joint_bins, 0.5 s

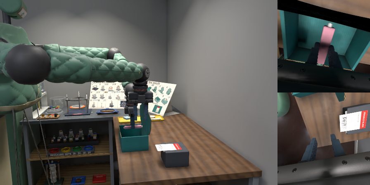R joints 84 48 -92 103 84 -84 -44, 781 -231 224, 0 0 -100, 99 16 0, 36. L joints 90 27 -114 101 85 -67 85, 730 18 106, 0 0 -100, 16 -99 0, 23. Torso joints 765. Base. Camera 790 -1261 503, -2 99 -15, 100 1 -2

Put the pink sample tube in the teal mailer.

128 128 128 128 128 128 128 82 112 122 121 114 116 141 129 48 128 128 128 128
